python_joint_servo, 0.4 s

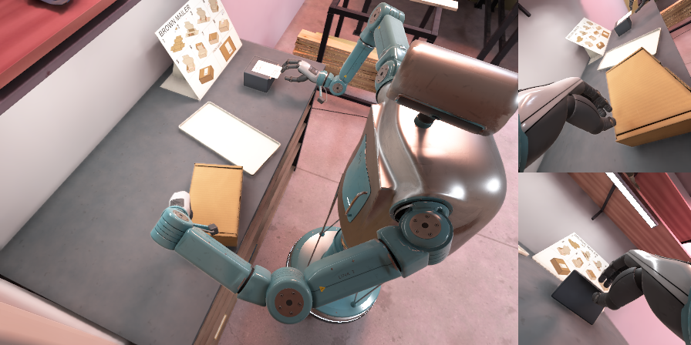R joints 24 95 -87 109 -71 -81 161, 373 -552 79, 82 -23 -53, 51 -15 85, 22, tips 15 28 124, 21 66 125, 4 65 125. L joints 73 29 -50 64 88 -76 -46, 603 162 127, 1 -8 -100, -34 94 -7, 12, tips 15 -33 124, 21 -60 126, 4 -60 126. Torso joints 317. Base. Camera 397 540 957, 2 -56 -83, -99 -12 5
right.servo_j([0.416, 1.661, -1.526, 1.902, -1.232, -1.406, 2.812])
right.gripper.move(0.022)
right.move_thumb(0.015, 0.028, 0.124)
right.move_index(0.021, 0.066, 0.125)
right.move_middle(0.004, 0.065, 0.125)
left.servo_j([1.270, 0.504, -0.865, 1.119, 1.542, -1.323, -0.810])
left.gripper.move(0.012)
left.move_thumb(0.015, -0.033, 0.124)
left.move_index(0.021, -0.060, 0.126)
left.move_middle(0.004, -0.060, 0.126)
torso.move(0.317)
base.move(0.000, 0.000, 0.000)

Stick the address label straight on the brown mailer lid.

right.servo_j([0.450, 1.630, -1.475, 1.845, -1.205, -1.316, 2.807])
right.gripper.move(0.015)
right.move_thumb(0.015, 0.032, 0.124)
right.move_index(0.021, 0.062, 0.125)
right.move_middle(0.004, 0.060, 0.125)
left.move_thumb(0.016, -0.033, 0.124)
